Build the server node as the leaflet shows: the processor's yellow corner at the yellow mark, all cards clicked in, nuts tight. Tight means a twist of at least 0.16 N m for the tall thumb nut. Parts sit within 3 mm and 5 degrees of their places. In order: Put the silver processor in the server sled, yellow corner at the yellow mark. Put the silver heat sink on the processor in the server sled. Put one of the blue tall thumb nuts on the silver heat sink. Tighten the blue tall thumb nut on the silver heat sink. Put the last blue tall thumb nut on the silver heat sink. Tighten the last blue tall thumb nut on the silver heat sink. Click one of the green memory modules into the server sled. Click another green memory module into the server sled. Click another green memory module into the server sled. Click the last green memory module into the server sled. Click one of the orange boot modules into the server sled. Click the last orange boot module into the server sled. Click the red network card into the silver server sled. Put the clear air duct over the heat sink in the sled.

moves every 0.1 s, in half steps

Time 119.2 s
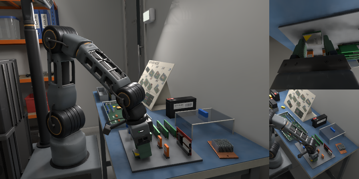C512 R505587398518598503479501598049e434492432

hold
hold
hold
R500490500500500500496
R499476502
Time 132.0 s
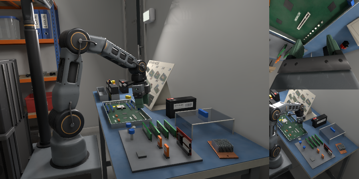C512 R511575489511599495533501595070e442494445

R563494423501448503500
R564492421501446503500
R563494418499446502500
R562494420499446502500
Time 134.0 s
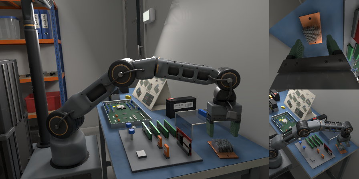C512 R573578406500600500400500503070e491523423

hold
hold
hold
hold
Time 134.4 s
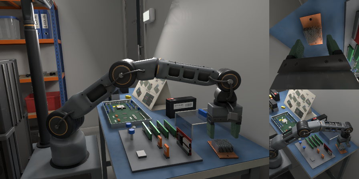C512 R573579406500600500400500502070e491523423

R500518500
R500538500
R501544498
R501536498503500499500
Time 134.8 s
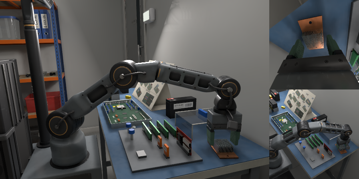C512 R574586406500600500400500502070e492524423

R500522500
hold
hold
R500498500498500499477
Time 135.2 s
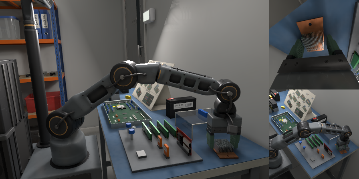C512 R574588406500600501400500503070e492525422

hold
R500500500500500500500
hold
hold
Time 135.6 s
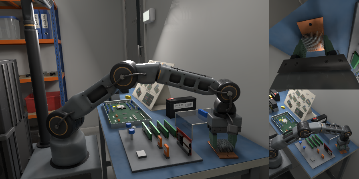C512 R574588406500600500400500503052e492525422

hold
hold
R500500500500500500493
R500500500500500500504
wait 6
R500490500
R500476500
R500448500
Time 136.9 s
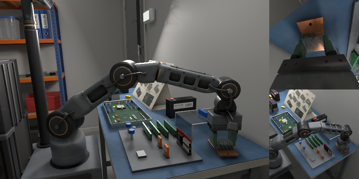C512 R574584406500600500400500503052e492524422

R498424504
R490412515
R476416532500498500500
R456442556500496500500
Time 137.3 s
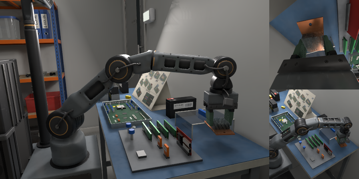C512 R570567411501600500400501502052e488519424

R442472573500494500500
R437490582500494500500
R437498582500496500500
R435500581501496503500
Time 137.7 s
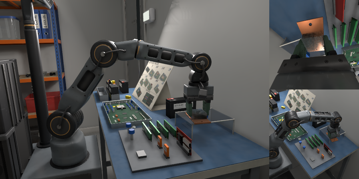C512 R558566426501600500400501498052e474506432

R433500584501494503500
R436500584500494500500
R436500584500494500500
R434500583500494500500
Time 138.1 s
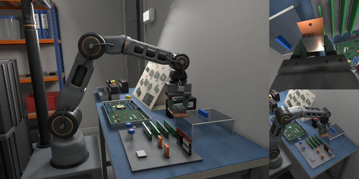C512 R542566448501600500400501493052e461499438

R437500582500496500500
R437500582502496501500
R436500584502494501500
R436500584500494500500
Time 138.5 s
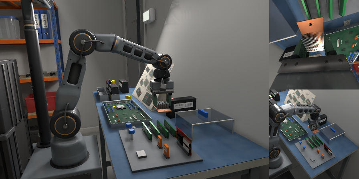C512 R528567466501600500401501489052e451495441

R436500584500494500500
R437502582502494501500
R439500583502494501500
R438500584500496500500
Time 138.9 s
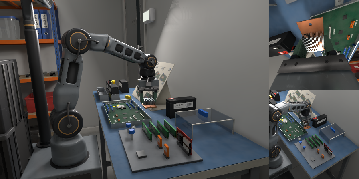C512 R514568485501600500401501485052e444494443

R436502584499496502500
R436500584502494501500
R439500583502494501500
R439500583500494500500
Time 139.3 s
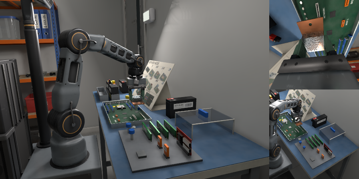C512 R500568503501600500402501481052e442494446

R437500586500494500500
R436500584502496501500
R437502582502496501500
R438510584500494500500
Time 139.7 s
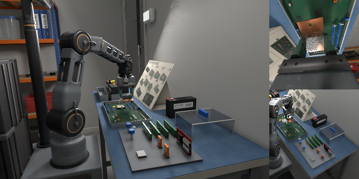C512 R485569522501600500403501477052e441495453

R442518580500494500500
R456530560
R470536538502498501500
R488526518
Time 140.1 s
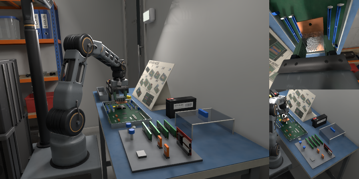C512 R477575533501600500403501474052e442498461

R499512506
R502504501
hold
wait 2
R501500498
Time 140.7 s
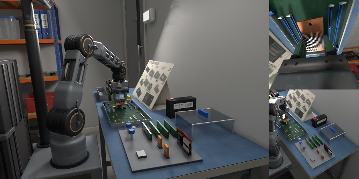C512 R477578534501600500403501474052e442498462

R500504496
R500512496
R501518498
R500522500
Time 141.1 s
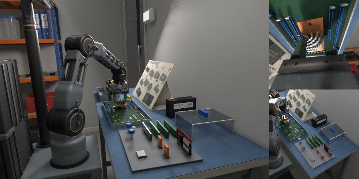C512 R477580533501600501403501474052e442498463

R500522500
R498512499
hold
hold
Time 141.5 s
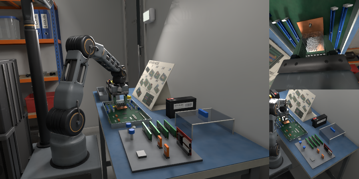C512 R477584533501600501403501474052e443499464

R500498500
R500502500500500500510
hold
hold
hold
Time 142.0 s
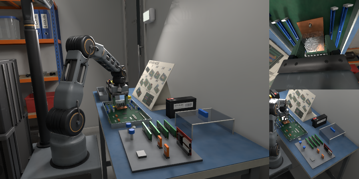C512 R477584533501600501403501474061e443499464

hold
hold
R500494500
R500476500
R501458494500498500500
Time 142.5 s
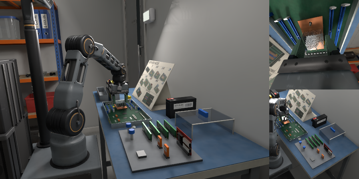C512 R477580533501600501403501474062e443498463

R509468459500486500500
R515484422500474500494
R516492404500470500500
R517492402500470500500
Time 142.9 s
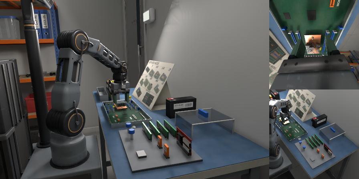C512 R480577516501600501410501457059e439494451

R517492402500470500500
R517494402498468499494
R517494402498468499500
R517492402497470501494
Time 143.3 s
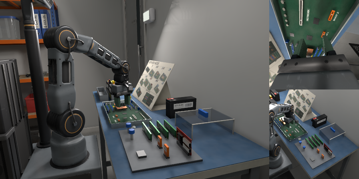C512 R483575494501600501423501436045e432492438

R518492400497470501500
R517494402500468500494
R518494400500468500500
R518492400498468499500
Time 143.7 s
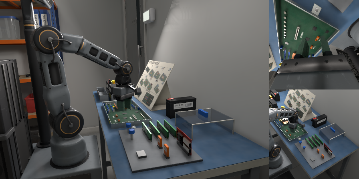C512 R487574472500600501440501420038e422492430

R517492402498468499500
R517494402498468499500
R517494402498470499500
R518496405498470499500
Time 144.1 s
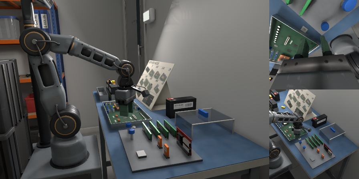C512 R490572451500600501461501408038e413494430

R513508430498478499500
R508522456497486501500
R504518480
R502506492498498499500
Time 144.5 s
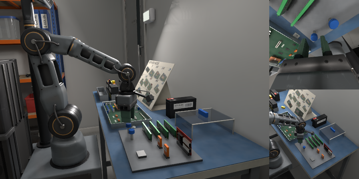C512 R491575443500600500470500405038e414493433

hold
hold
R502514501
R503528499
